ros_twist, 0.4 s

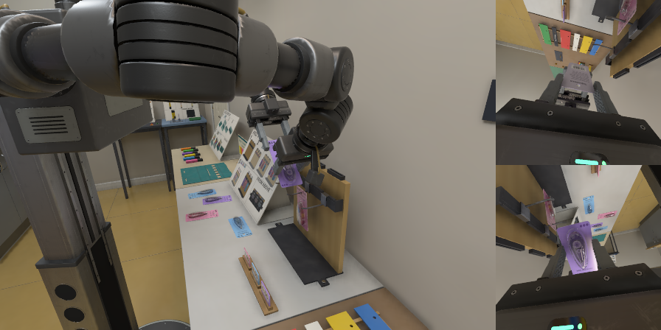R 544 -126 315, -19 68 -71, -96 -27 0, 50. L 526 -66 359, 19 -68 -71, 96 27 -1, 56. Base. Camera 448 -710 543, 0 94 -34, 100 -2 -5

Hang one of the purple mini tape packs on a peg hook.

right_twist: {linear: {x: 0.007, y: -0.077, z: 0.120}, angular: {x: 0.00, y: 0.00, z: 0.00}}
right_gripper: {position: 0.072}
left_twist: {linear: {x: -0.011, y: 0.026, z: -0.002}, angular: {x: 0.08, y: 0.01, z: -0.20}}
left_gripper: {position: 0.051}
cmd_vel: {linear: {x: 0.000, y: 0.000}, angular: {z: 0.000}}
